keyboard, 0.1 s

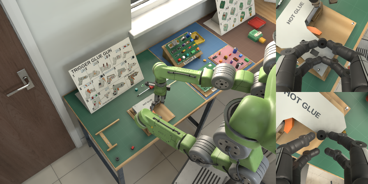R 129 1196 808, 7 100 -2, 26 0 97, 25, tips 18 -20 147, 18 20 147, -18 13 144, -18 -13 144. L 76 1195 678, 20 85 49, 92 1 -39, 13, tips 18 15 146, 18 -14 146, -18 -6 142, -18 6 142. Base. Camera 2009, 0 81 58, 100 0 0

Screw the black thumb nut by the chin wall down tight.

R> w4 q12 z4 middle 0 1 0 ring 0 -1 0 L> x13
